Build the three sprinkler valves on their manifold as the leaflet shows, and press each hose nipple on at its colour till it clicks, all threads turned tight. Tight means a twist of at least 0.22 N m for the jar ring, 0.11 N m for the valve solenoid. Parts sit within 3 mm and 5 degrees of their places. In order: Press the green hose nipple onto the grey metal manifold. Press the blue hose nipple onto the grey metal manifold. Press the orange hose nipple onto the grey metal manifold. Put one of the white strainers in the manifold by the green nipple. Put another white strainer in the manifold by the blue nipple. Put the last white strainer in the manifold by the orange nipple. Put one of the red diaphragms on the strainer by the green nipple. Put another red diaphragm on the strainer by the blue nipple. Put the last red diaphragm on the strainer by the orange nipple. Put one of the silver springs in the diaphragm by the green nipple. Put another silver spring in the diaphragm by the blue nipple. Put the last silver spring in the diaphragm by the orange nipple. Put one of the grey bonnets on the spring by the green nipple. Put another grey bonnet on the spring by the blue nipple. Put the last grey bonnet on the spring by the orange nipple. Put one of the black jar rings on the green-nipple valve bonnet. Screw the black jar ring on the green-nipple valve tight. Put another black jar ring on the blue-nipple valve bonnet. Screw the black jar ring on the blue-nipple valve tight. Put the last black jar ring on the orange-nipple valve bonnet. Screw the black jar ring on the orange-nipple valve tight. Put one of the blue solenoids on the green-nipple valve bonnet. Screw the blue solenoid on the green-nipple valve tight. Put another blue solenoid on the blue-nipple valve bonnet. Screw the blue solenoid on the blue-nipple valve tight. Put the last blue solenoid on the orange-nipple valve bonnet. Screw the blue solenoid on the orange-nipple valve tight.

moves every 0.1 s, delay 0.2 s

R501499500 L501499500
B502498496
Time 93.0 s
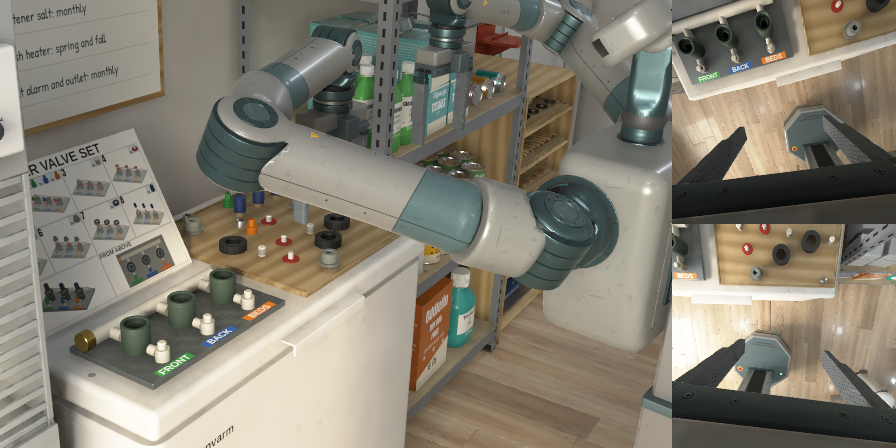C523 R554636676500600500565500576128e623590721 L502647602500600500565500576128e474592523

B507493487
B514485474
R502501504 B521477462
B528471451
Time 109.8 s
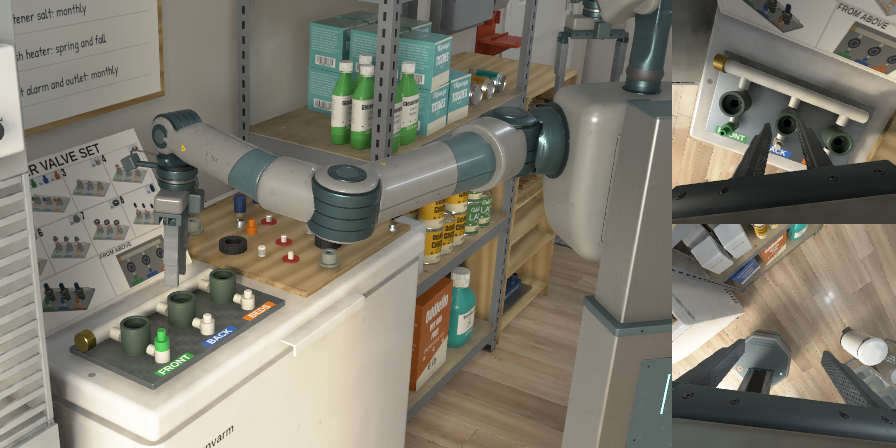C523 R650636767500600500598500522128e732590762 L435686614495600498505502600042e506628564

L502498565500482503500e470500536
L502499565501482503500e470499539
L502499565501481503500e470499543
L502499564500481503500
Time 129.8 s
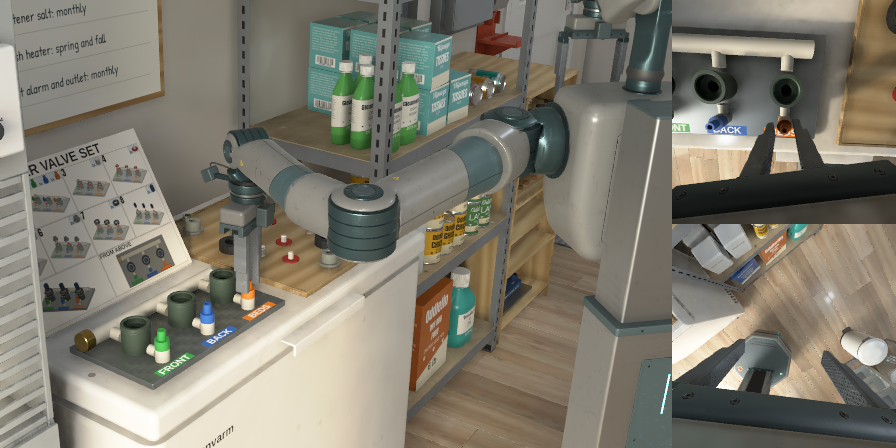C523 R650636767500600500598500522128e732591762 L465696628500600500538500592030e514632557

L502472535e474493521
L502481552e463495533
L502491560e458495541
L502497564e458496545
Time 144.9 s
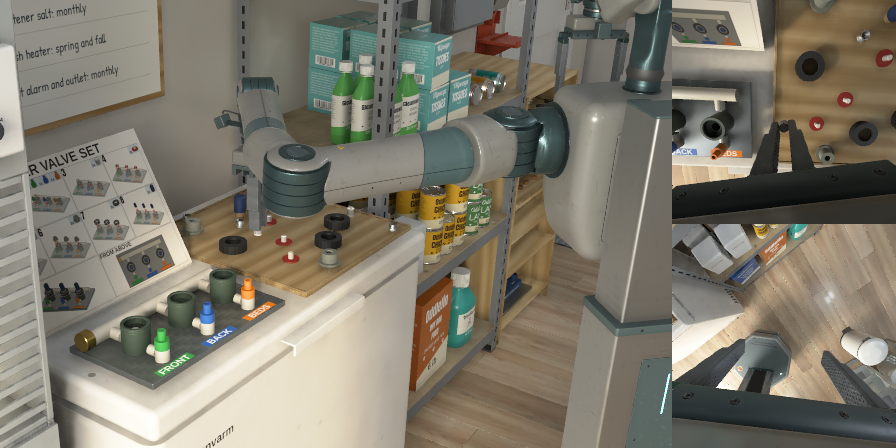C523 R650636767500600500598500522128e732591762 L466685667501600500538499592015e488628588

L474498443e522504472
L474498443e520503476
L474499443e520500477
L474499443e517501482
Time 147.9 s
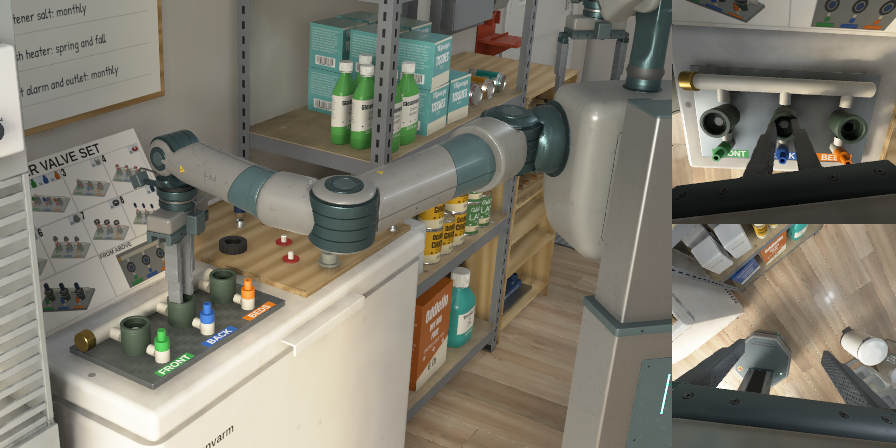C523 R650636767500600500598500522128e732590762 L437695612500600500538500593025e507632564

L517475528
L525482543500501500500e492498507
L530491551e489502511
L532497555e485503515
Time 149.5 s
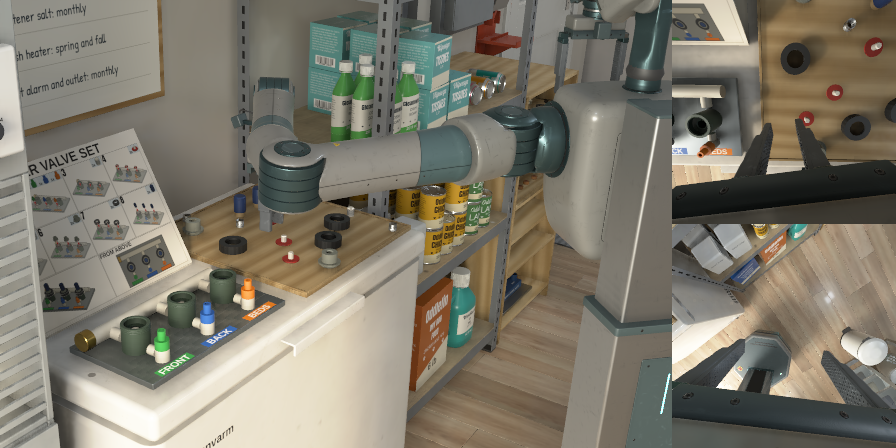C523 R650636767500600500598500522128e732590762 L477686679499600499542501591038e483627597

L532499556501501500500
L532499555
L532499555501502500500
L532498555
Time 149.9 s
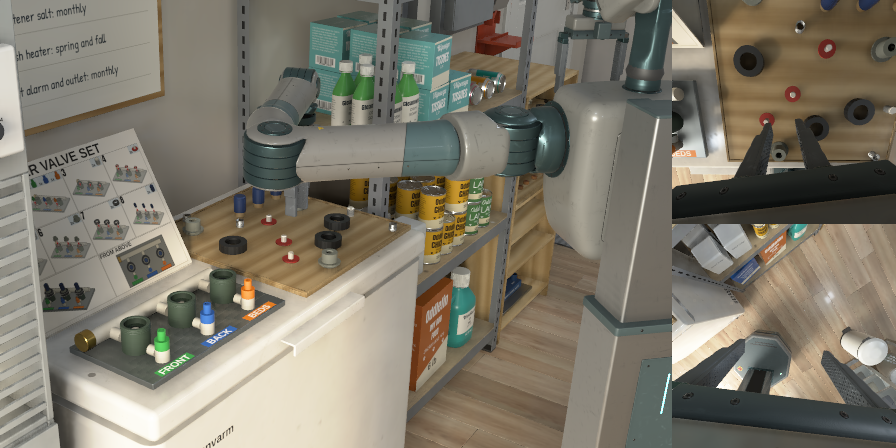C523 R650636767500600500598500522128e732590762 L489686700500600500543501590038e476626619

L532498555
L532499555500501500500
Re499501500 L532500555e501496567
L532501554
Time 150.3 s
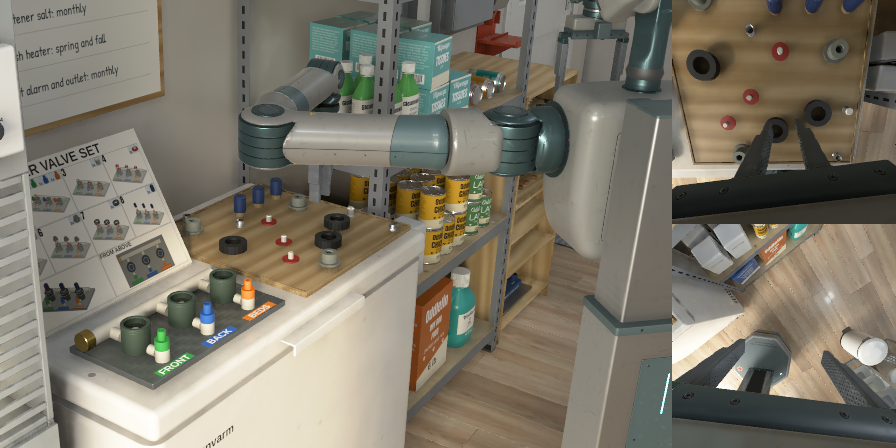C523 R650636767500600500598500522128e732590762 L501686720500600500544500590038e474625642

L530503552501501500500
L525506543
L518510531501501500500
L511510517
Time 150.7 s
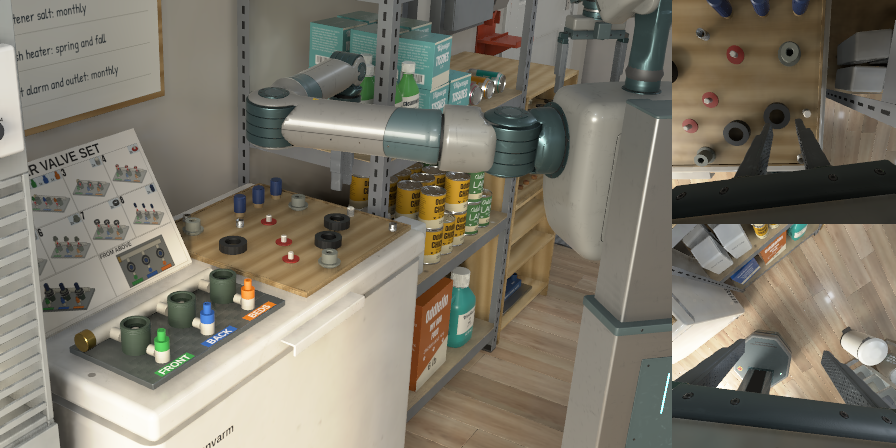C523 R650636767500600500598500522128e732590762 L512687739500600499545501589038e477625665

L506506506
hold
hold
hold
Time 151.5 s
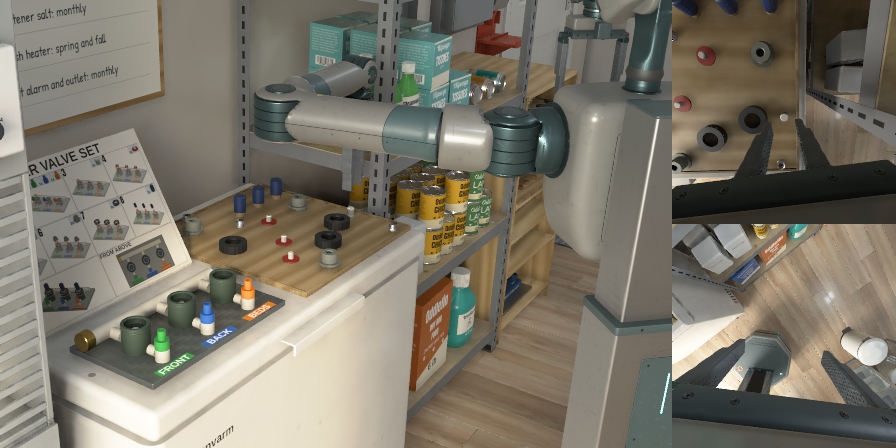C523 R650636767500600500598500522128e732590762 L516691746500600500546500589038e478626669

L501525499
L501517499
L501509499
hold
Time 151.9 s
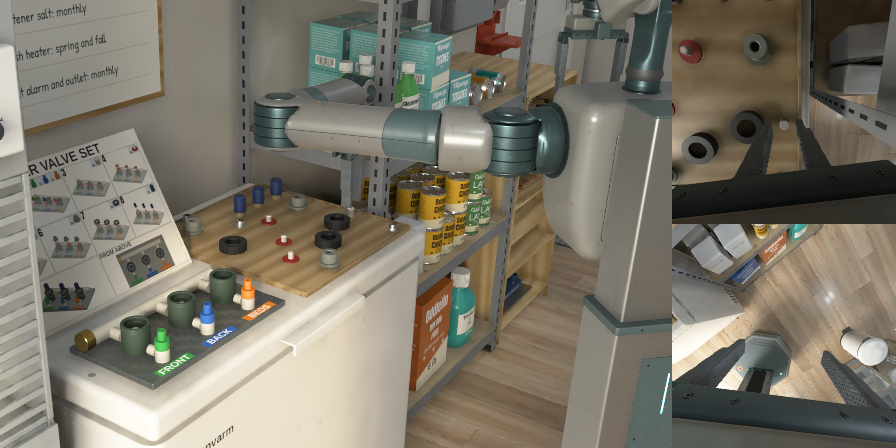C523 R650636767500600500598500522128e732590762 L516703746500600500546500589038e478631670

hold
hold
L501499499500500500474
hold
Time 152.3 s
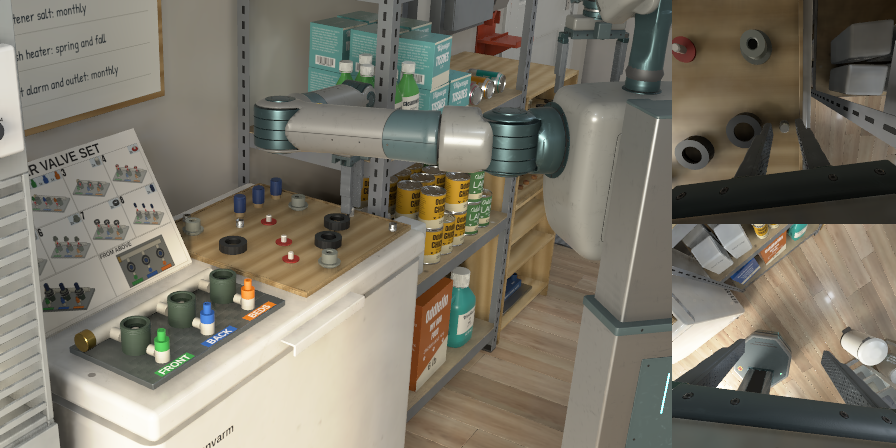C523 R650636767500600500598500522128e732590762 L516705746500600500546500589038e478631670

hold
hold
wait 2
L501486500e500492502
L501472498
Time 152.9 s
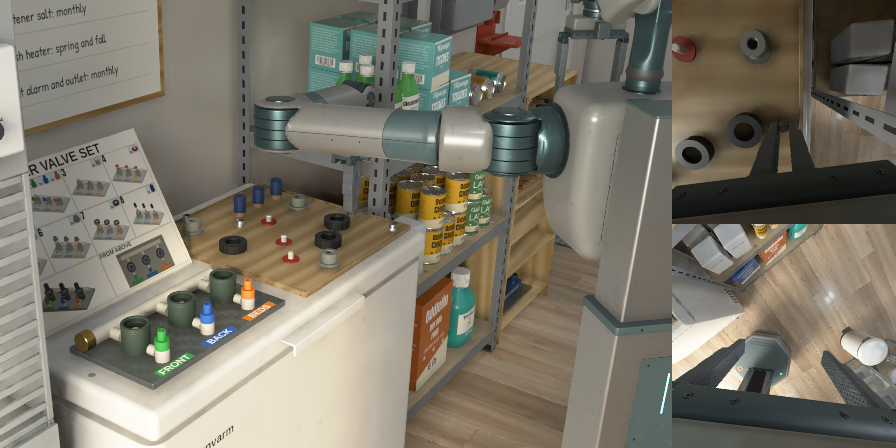C523 R650636767500600500598500522128e732590762 L516705745500600500546500589015e478631669

L498456493
L493451484
L485458469
L478471455
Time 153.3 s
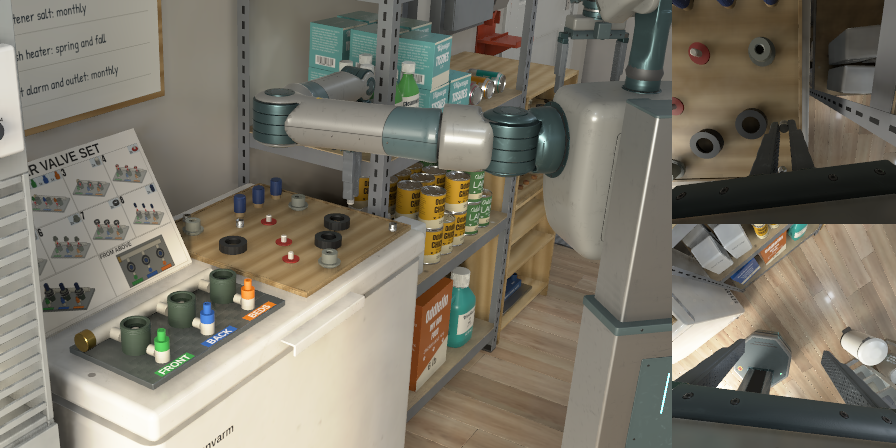C523 R650636767500600500598500522128e732590762 L515692743500600500546500589015e477626667

L472485446
L471494443
L470498442
L471499442
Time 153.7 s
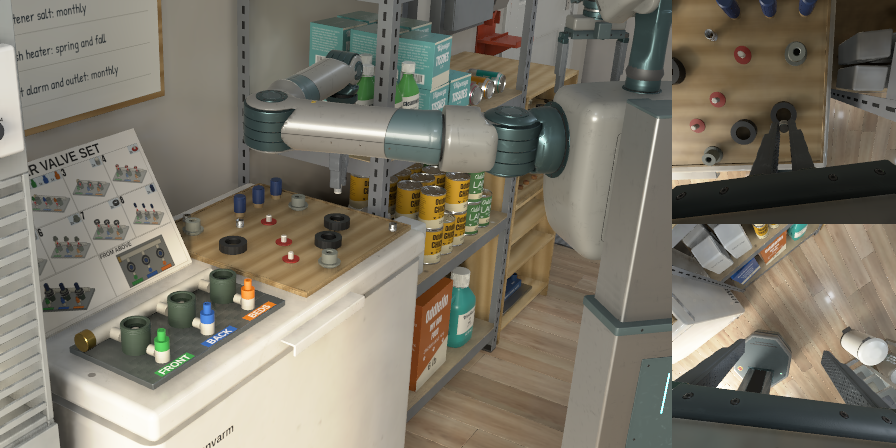C523 R650636767500600500598500522128e732590762 L506685729500600500546500589015e475625653

L471499442
L471499442
L471499442
Re499502501 L471499442e517506442
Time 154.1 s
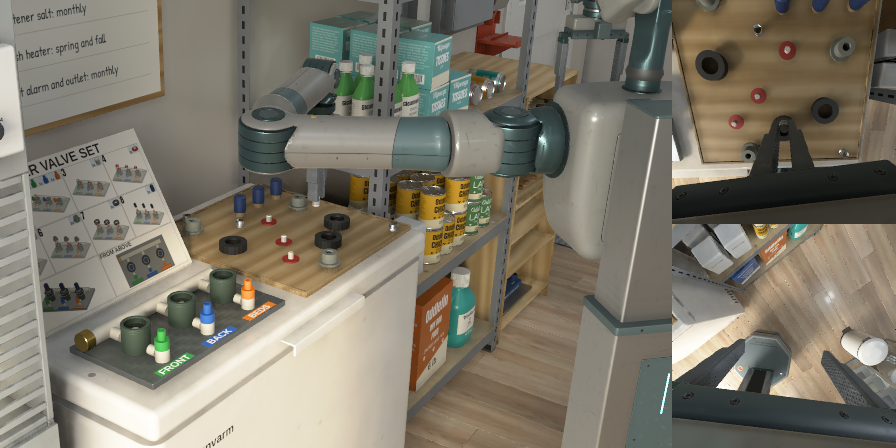C523 R650636767500600500598500522128e732590762 L494685708500600500546500589015e475626628

L471499442
L470499443
L470499442
L470498442e525506452
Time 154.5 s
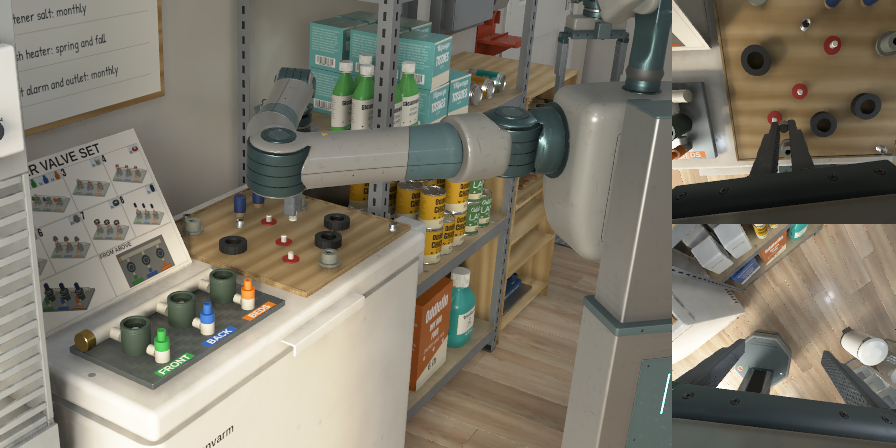C523 R650636767500600500598500522128e732591762 L481685685500600500546500589015e482628600

L471499442
L471499442
L471499442
L471499443e525504467
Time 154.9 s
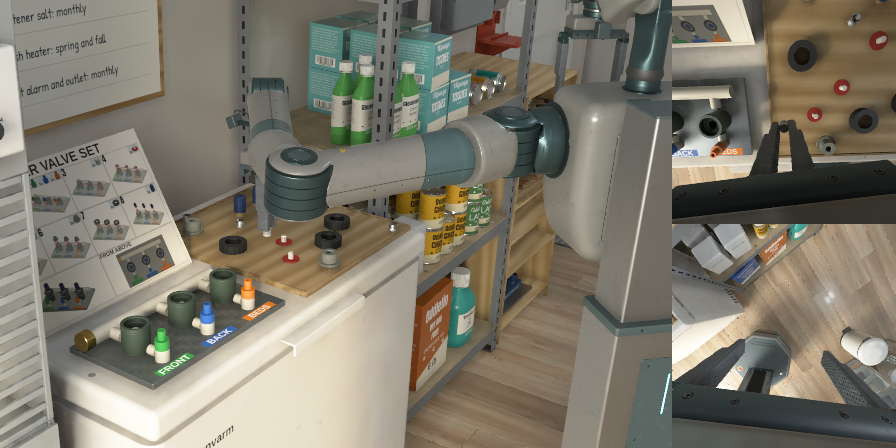C523 R650636767500600500598500522128e732591762 L469685664500600500546500589015e491629582

L472499444e523505472
L473501448e519504478
L479502458
L486503471
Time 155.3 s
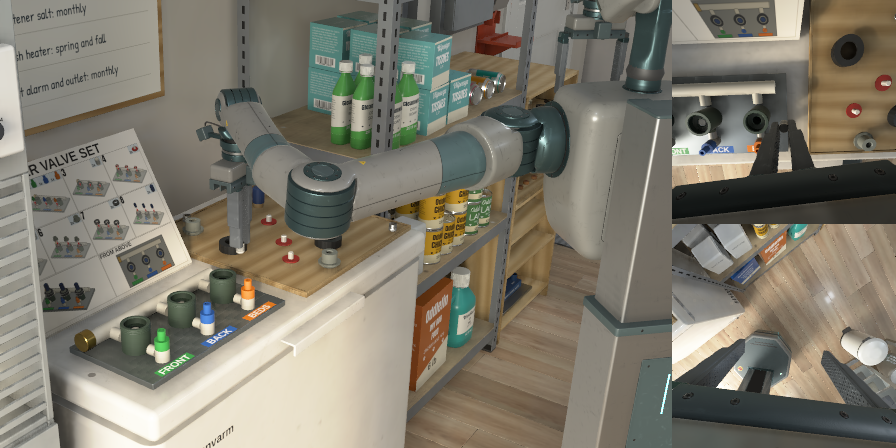C523 R650636767500600500598500522128e732590762 L457685644500600500546499589015e500631571

L493502484
hold
L500499498
hold
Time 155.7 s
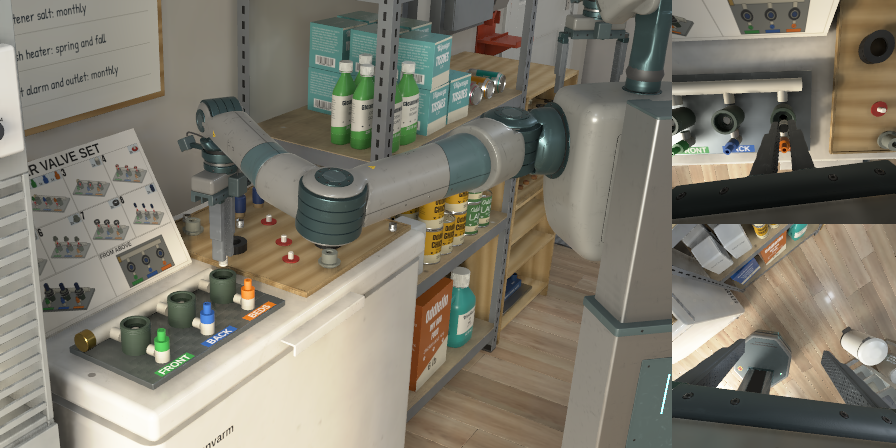C523 R650636767500600500598500522128e732591762 L453687636500600500546500589015e503631568

hold
L501506500
L501513500
L501518499
L501517499
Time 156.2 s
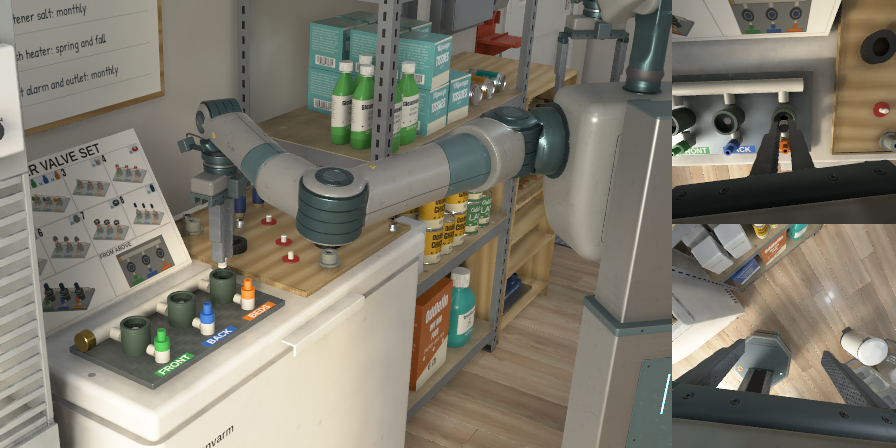C523 R650636767500600500598500522128e732591762 L453689636500600500546500589015e503631568

L501513499e501505499
L501509500e501506499
L502505500
hold
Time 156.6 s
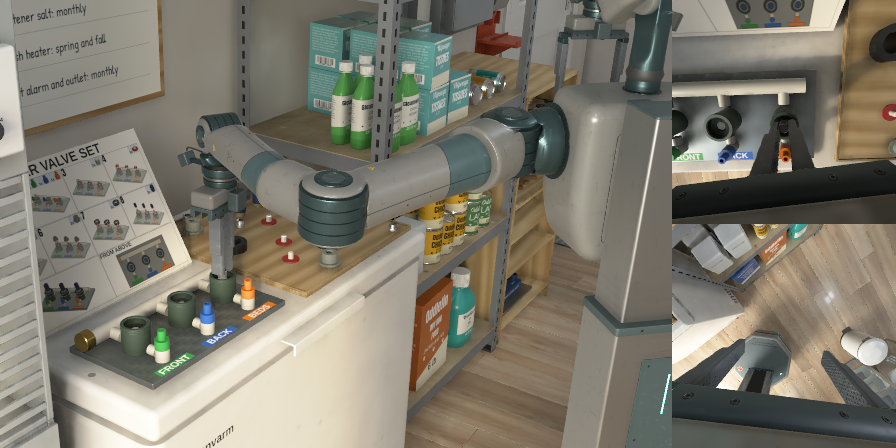C523 R650636767500600500598500522128e732591762 L453694636500600500546500589015e503632568

hold
L501499499
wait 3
L501499499500500500510
hold
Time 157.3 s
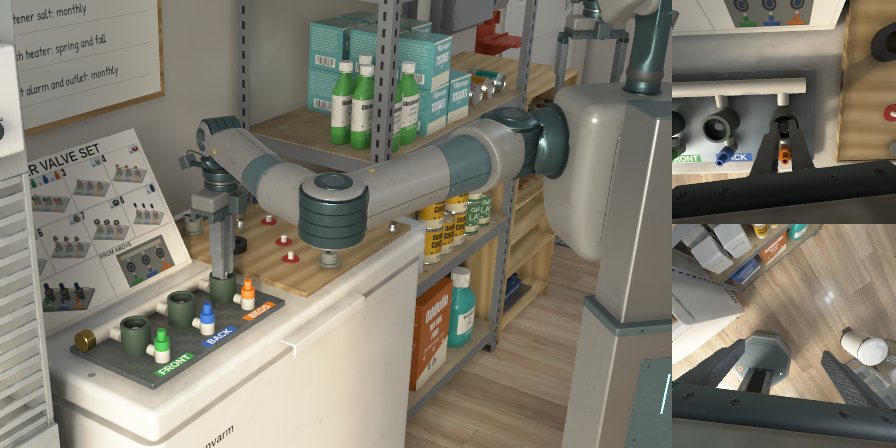C523 R650636767500600500598500522128e732591762 L453695636500600500546500589015e503633568

hold
hold
L501493500
L503483502
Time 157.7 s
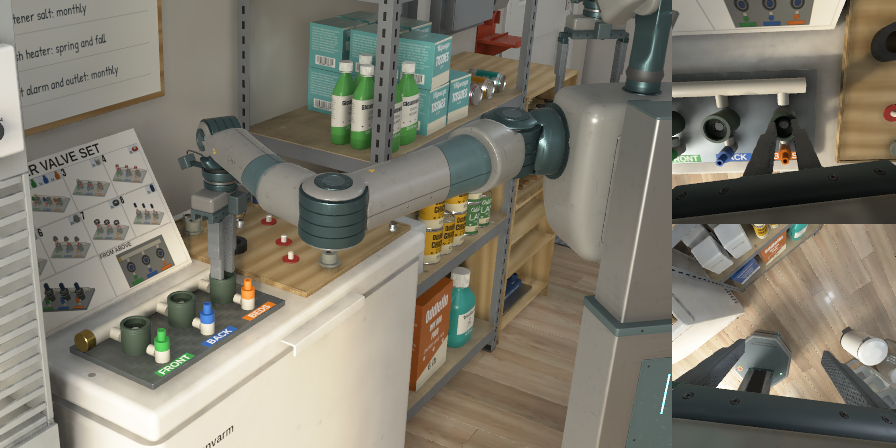C523 R650636767500600500598500522128e732591762 L453695636500600500546500589025e503633568

L508476511500500500509
L517475525
L524481538e485498516
L529490547e481501521
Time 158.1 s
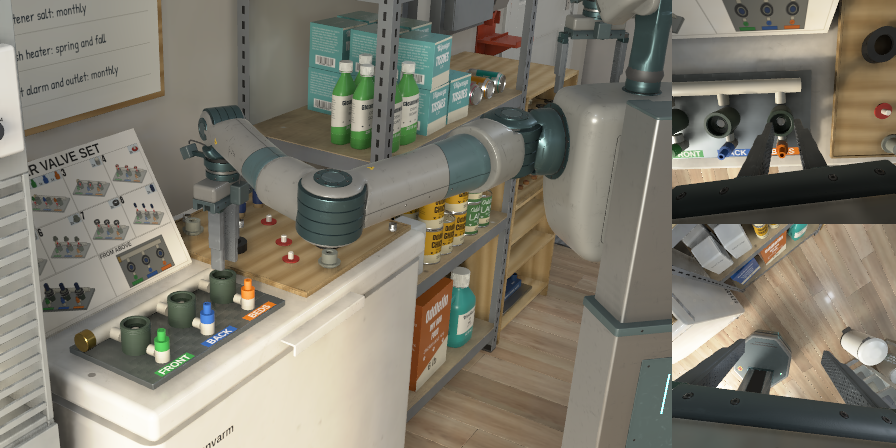C523 R650636767500600500598500522128e732591762 L455688640500600500546500589034e501631569

L532496550
L533499551
L533499551
L533500551
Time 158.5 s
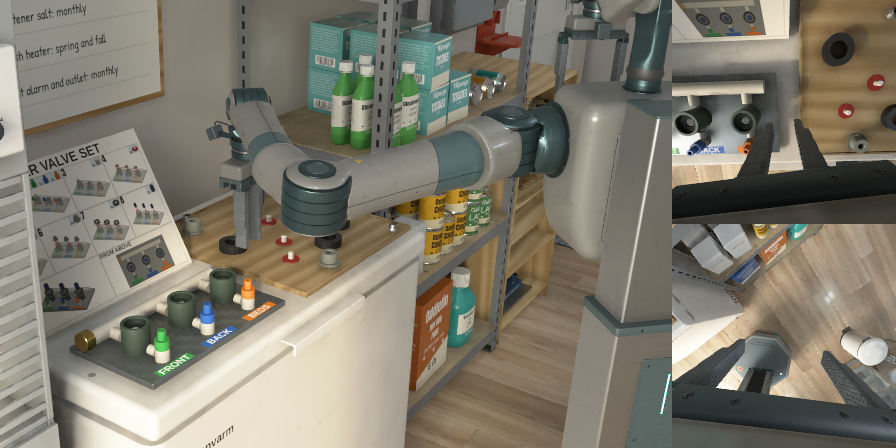C523 R650636767500600500598500522128e732591762 L467686658500600499546501589034e494630578

L532501549e476498538
L530504547e478500537
L525507538
L518510527
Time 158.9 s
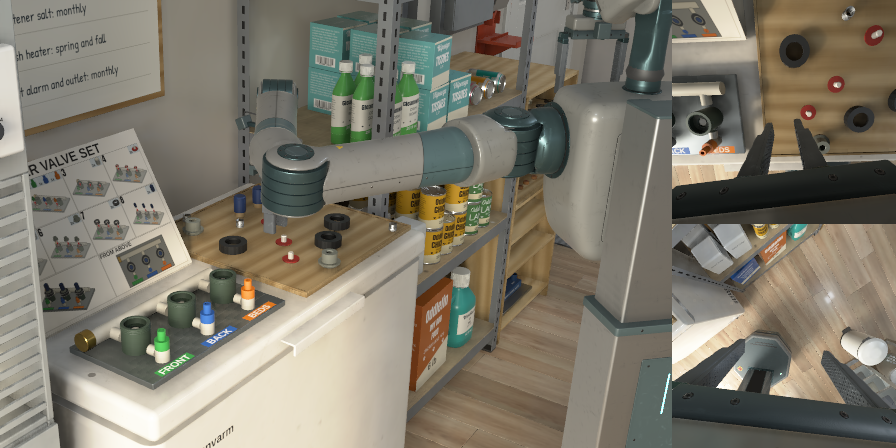C523 R650636767500600500598500522128e732591762 L477687674500600499545501589034e488629588

L511509514
L505505506501500500500
hold
hold
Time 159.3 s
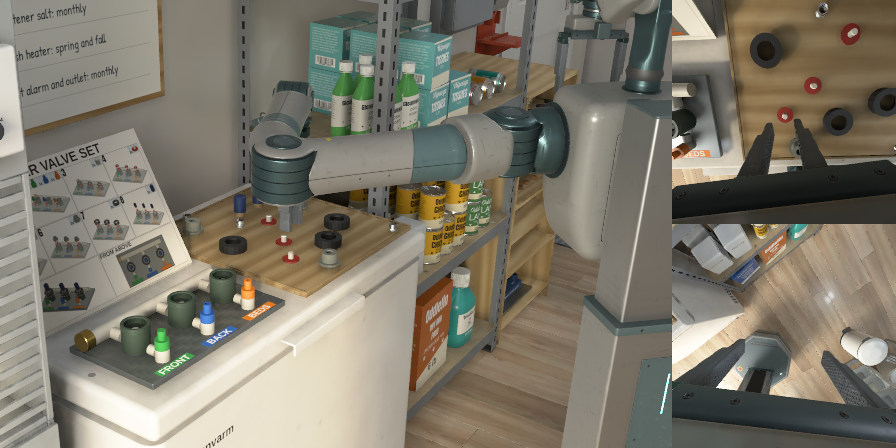C523 R650636767500600500598500522128e732591762 L483690683500600499545501589034e483628598

hold
L501511499
L501523499
L501531499
L501532500
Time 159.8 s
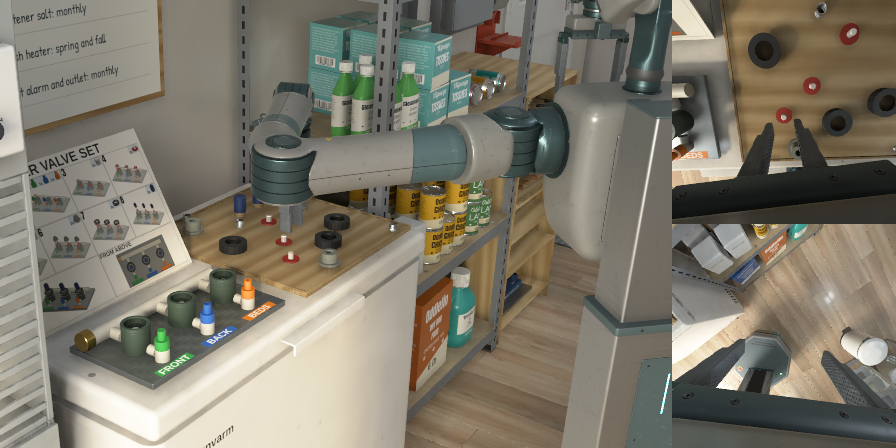C523 R650636767500600500598500522128e732591762 L483693683500600500546500589034e483628598

L501526500
L501519499
L501509499
L501503499
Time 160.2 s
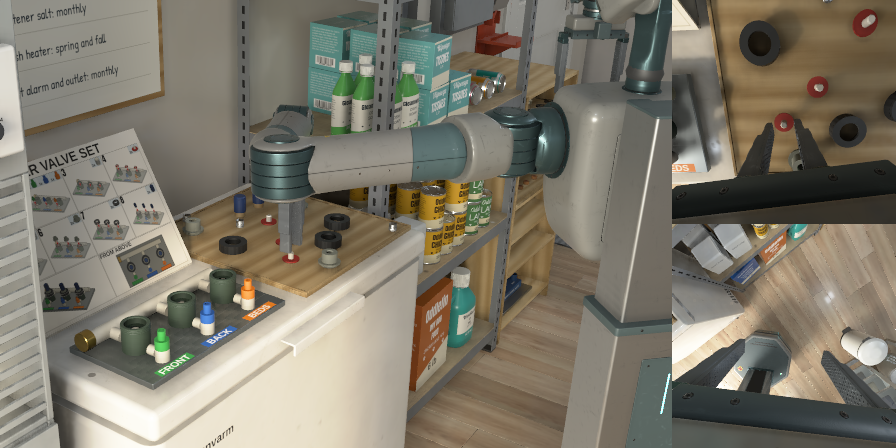C523 R650636767500600500598500522128e732591762 L483703683500600500546500589034e483628599

hold
hold
L501499499500500500466
hold
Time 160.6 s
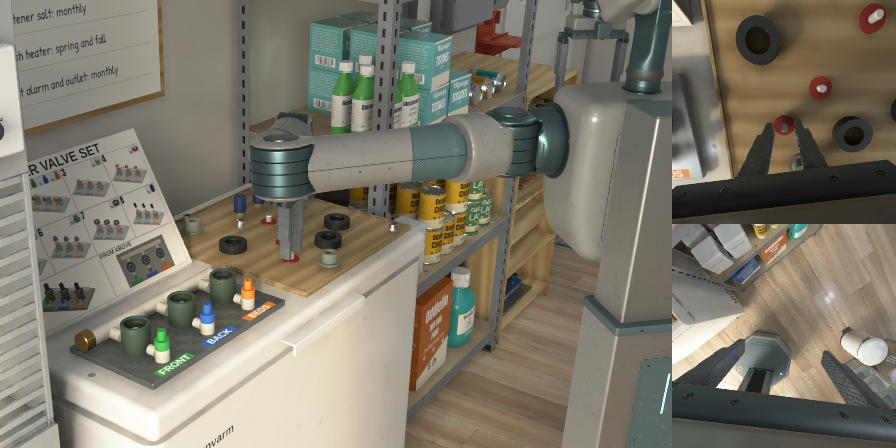C523 R650636767500600500598500522128e732591762 L483706683500600500546500589034e483627599

hold
hold
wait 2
L502486500e500502500
L501472499e501504498
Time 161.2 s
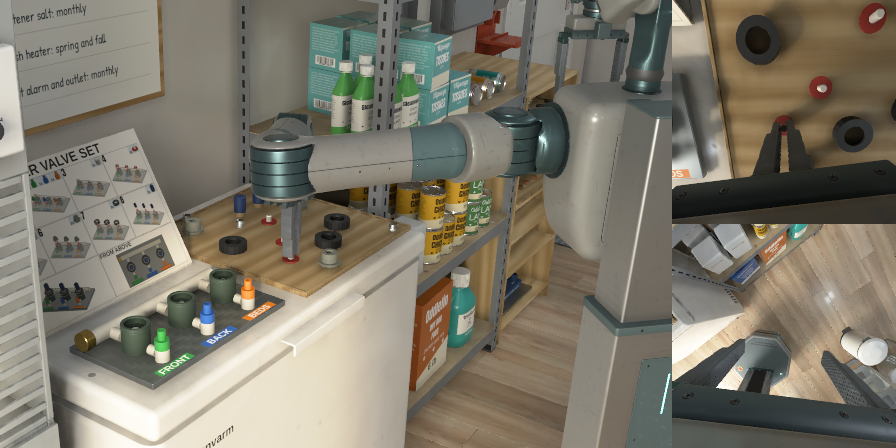C523 R650636767500600500598500522128e732591762 L483706683500600500546500589010e483627599

L497457493
L492451485
L484458470
L476471457
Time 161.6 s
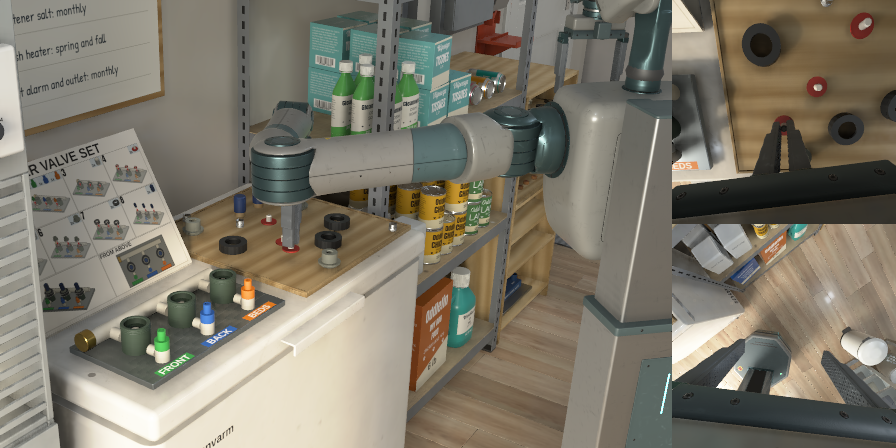C523 R650636767500600500598500522128e732590762 L483698683500600500546500589010e483628597

L470485448e522505463
L468494444e524506463
L468498444e525505464
L468499444e523503470
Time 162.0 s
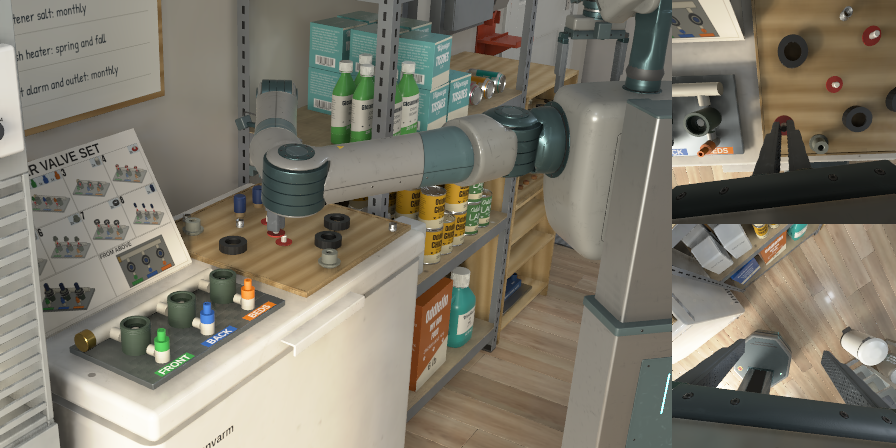C523 R650636767500600500598500522128e732591762 L473686667501600500546499589010e491630582

L468499444e522503473
L467499444e520502477
L467499444e519501479
L467499444e517500482
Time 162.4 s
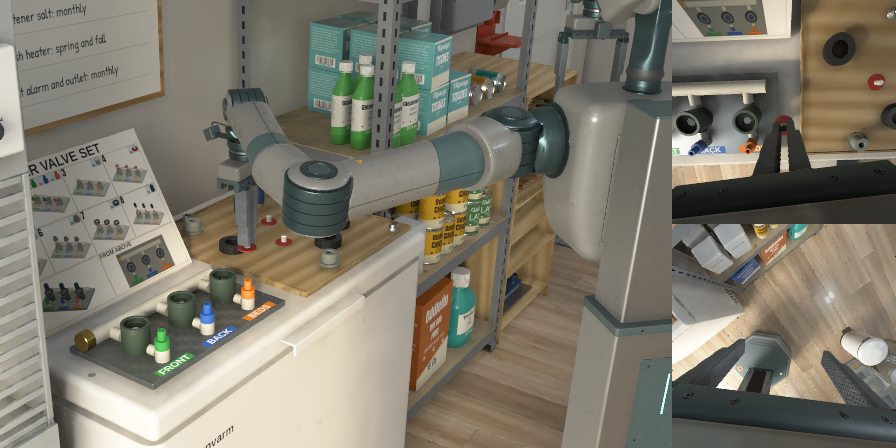C523 R650636767500600500598500522128e732591762 L460686647501600500546499589010e500631571

L468499444e514500486
L468499444
L467499444
L467499444
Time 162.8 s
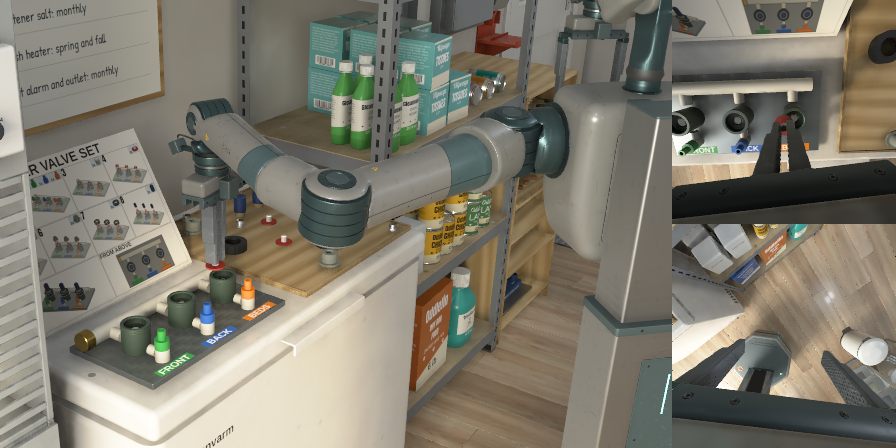C523 R650636767500600500598500522128e732591762 L448686630501600500546499589010e504631566

L467498445
L467498445e499497501
L468499446e496498504
L471501450e493500507
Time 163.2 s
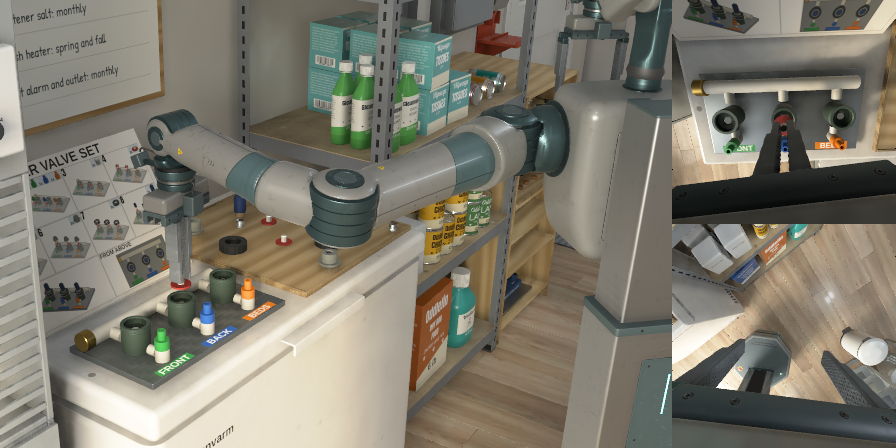C523 R650636767500600500598500522128e732590762 L436686610501600501546499589010e506630564

L477502460e493498507
L484503473
L491502485
hold
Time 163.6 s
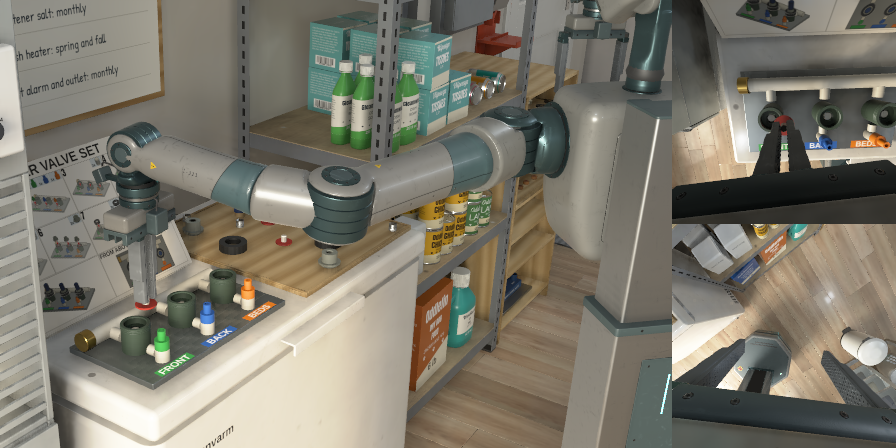C523 R650636767500600500598500522128e732591762 L423687590501600501546499589010e504629566

hold
hold
L500507500
L500514500
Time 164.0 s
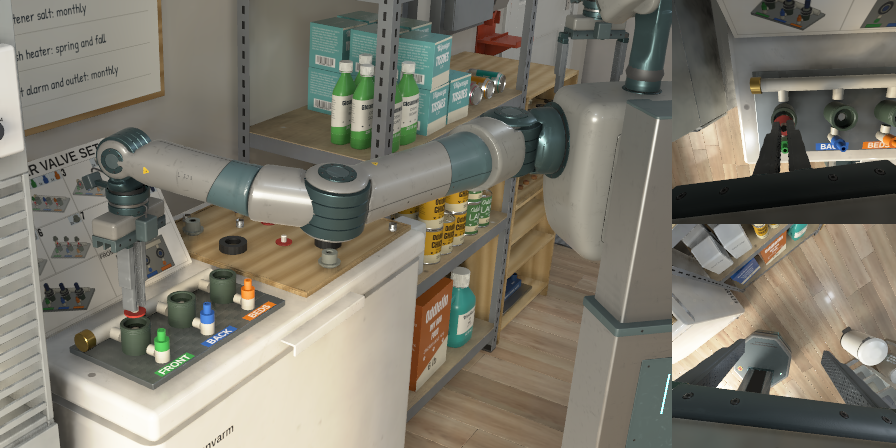C523 R650636767500600500598500522128e732591762 L421687588500600500546500589010e503629567

L500516500
L501512500
L501510499
L502509499
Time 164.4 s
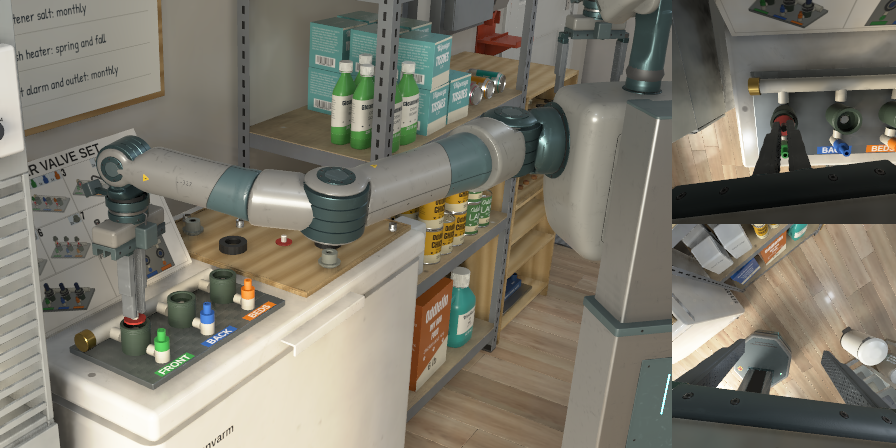C523 R650636767500600500598500522128e732591762 L421692588500600500546500589010e503631567

L501506499
hold
hold
hold
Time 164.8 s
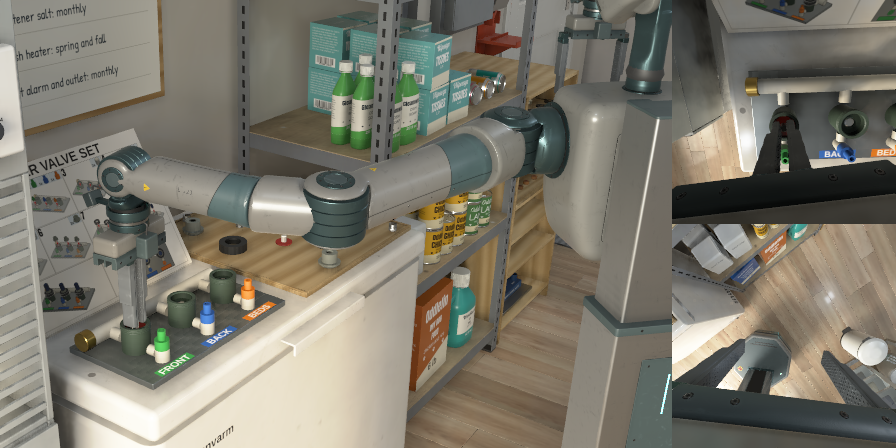C523 R650636767500600500598500522128e732591762 L421695588500600500546500589010e503632567

L501500500501500501511
hold
L501501499500500500500
hold
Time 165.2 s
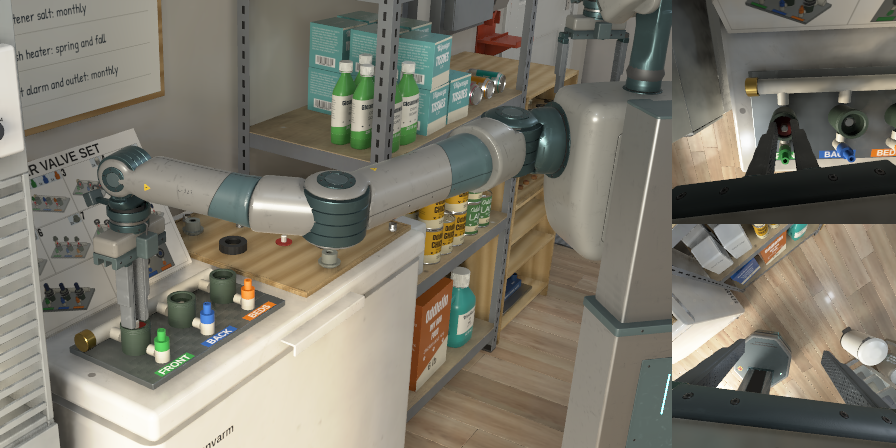C523 R650636767500600500598500522128e732591762 L421695588500600500546500589021e503632567

L501494500
L502483501
L506474511500500500513
L515474528
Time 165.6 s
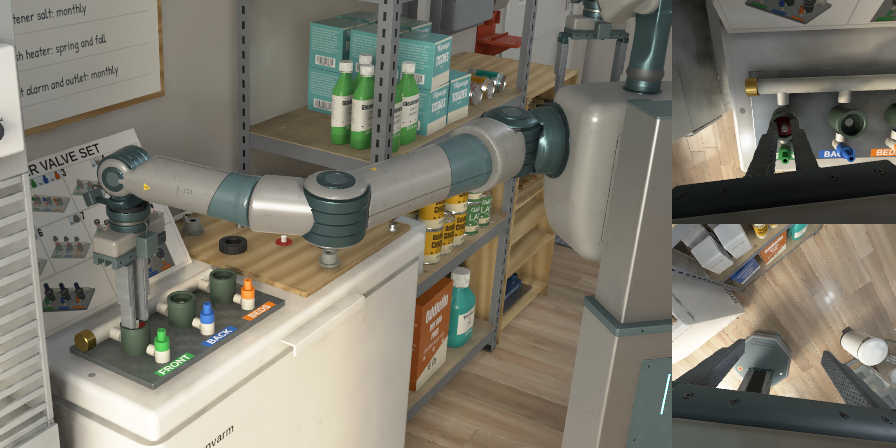C523 R650636767500600500598500522128e732591762 L421694588500600500546500589021e503632567

L522481543500499500500
L526490552e501502499
L527496556501499500500e498506502
L527499558501499500500e495506505
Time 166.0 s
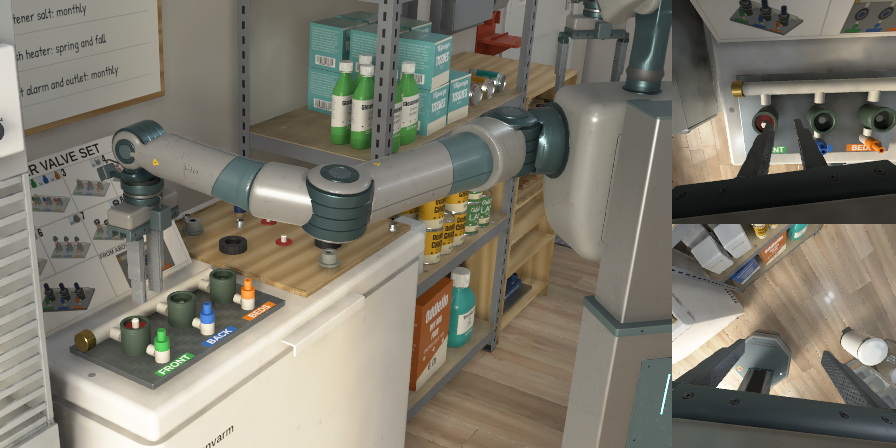C523 R650636767500600500598500522128e732591762 L428686602500600499545501589034e504629566

L528499558e492503508
L529500558501498499500e489502511
L529499558e487503514
L528499558e485502516
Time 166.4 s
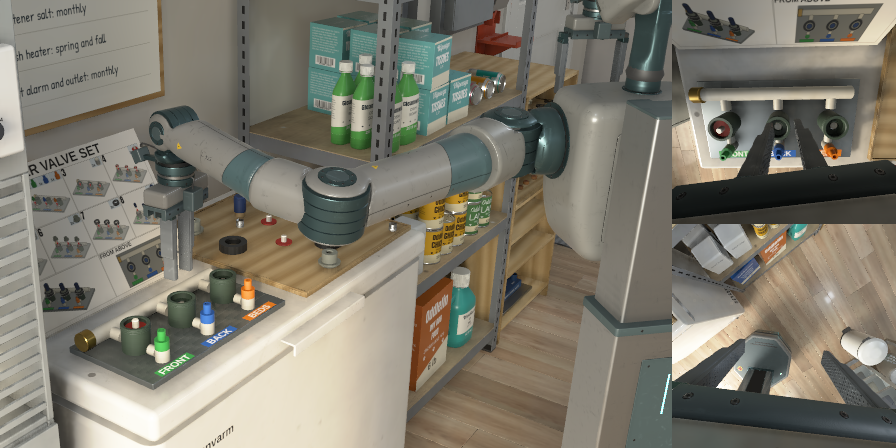C523 R650636767500600500598500522128e732591762 L437686620499600499544501590034e503630567

L527498558501499500500e483499519
L528500557e481499522
L528498557e479498526
L528499557500499499500e478500529
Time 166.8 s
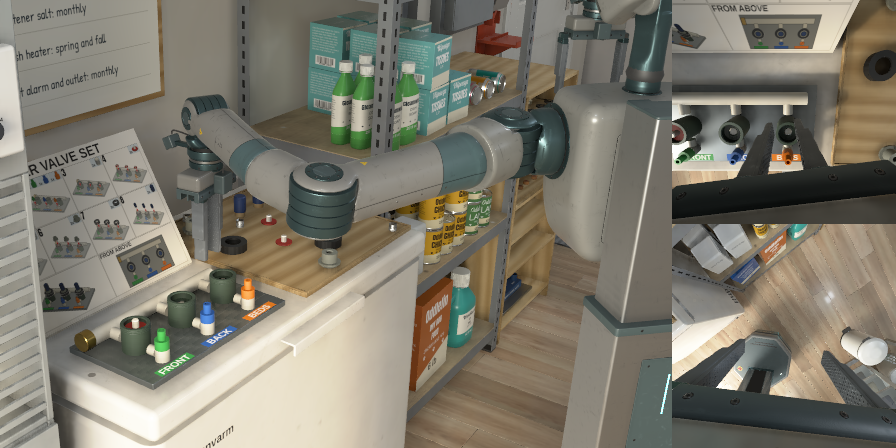C523 R650636767500600500598500522128e732591762 L449686644499600500542501591034e497630574

L528499557501498499500
L528499557
L528499557
L528499557500499500500
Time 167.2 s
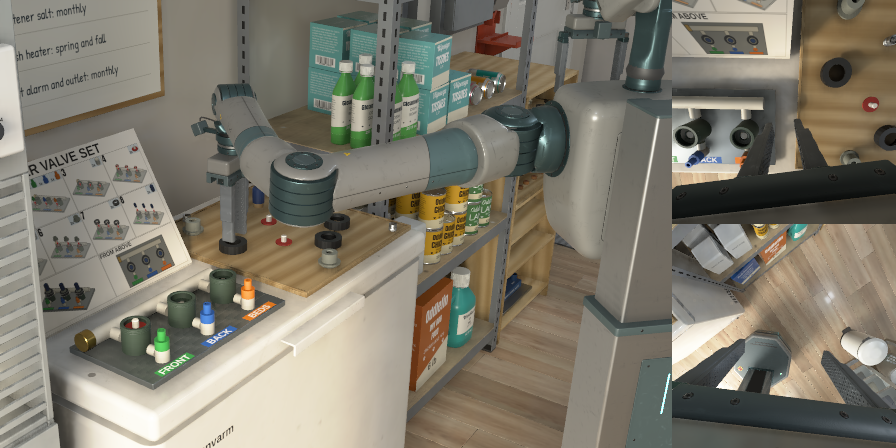C523 R650636767500600500598500522128e732590762 L459686665500600500540500592034e489629586

L527499557e476496546
L528499557e478498548
L527501556501499500500
L526503554
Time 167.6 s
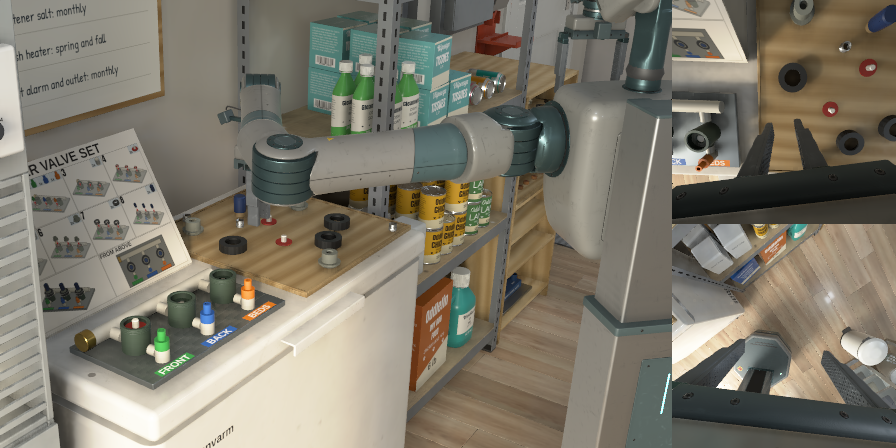C523 R650636767500600500598500522128e732591762 L469686686499600499539501592034e481628602

L522507544501499500500
L516510531
L510509517
L505505507
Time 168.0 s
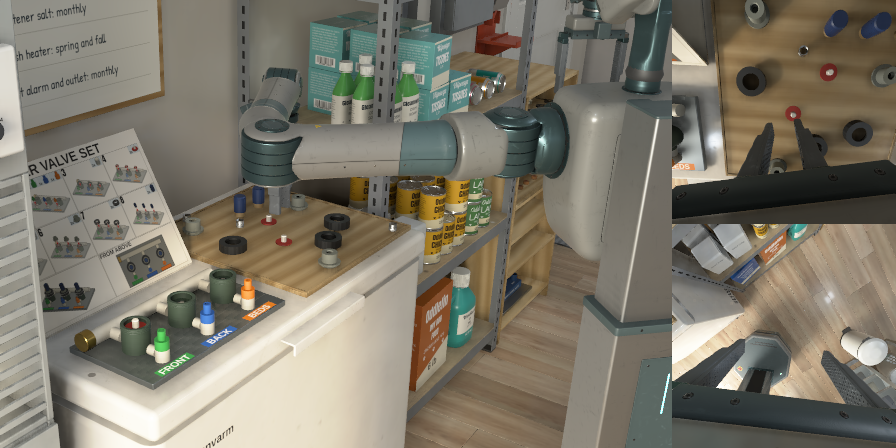C523 R650636767500600500598500522128e732591762 L477688701499600500538501592034e477627615

hold
hold
L501499499
hold
L501505499
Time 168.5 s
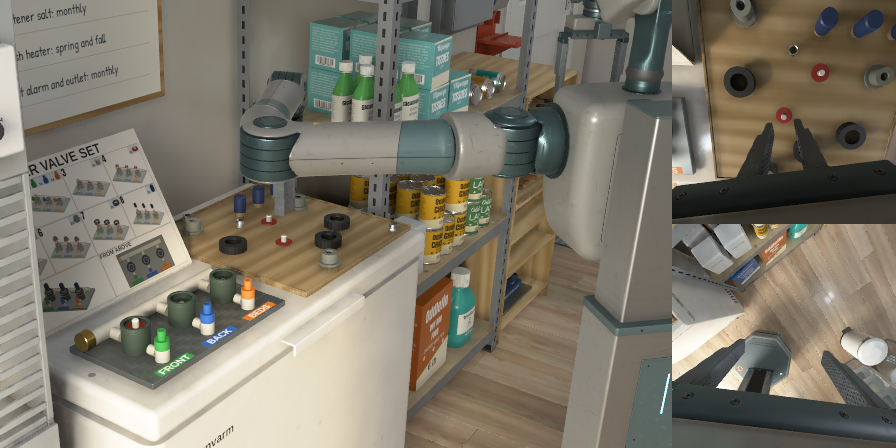C523 R650636767500600500598500522128e732591762 L479691704500600500538500592034e476627619

L501516499
L501527499500499500500
L501532499
L500530500
